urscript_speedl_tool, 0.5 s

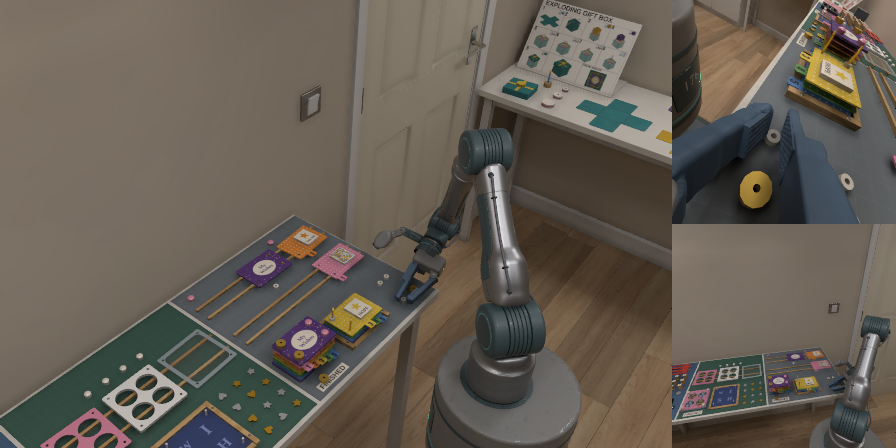R 225 1327 1420, -50 44 -75, -86 -12 50, 13. Base. Camera 2148, 2 61 79, 100 -4 0

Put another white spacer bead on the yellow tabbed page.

speedl(in_tool([0.026, 0.007, -0.010, 0.00, 0.00, 0.00]), a=5)
rq_move(226)
set_base([0.000, 0.000, 0.000])
